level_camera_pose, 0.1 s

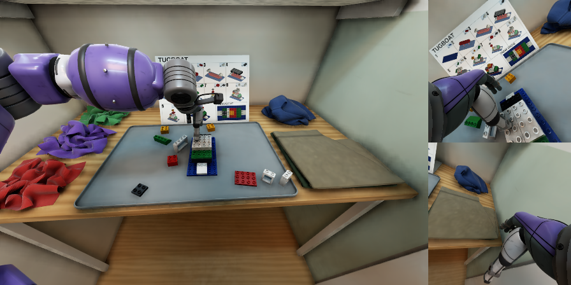R 451 204 160, 0 100 0, 48 0 88, 96, tips 15 -12 123, 21 106 124, 4 106 125, -13 107 122. L -58 285 419, 1 100 3, 3 3 -100, 71, tips 15 -4 125, 24 -90 126, 6 -90 125, -10 -41 66. Base. Head 21 39. Camera 369, 0 63 77, 100 0 0
R613551290500600500548500588096t500500500i500500500m500500500r500500500 L486571355501600503503503400071t500500500i500500500m500500500r500500500 B500500500 E500500

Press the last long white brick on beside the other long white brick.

L486568356500600506499506400069t503498500m500499500
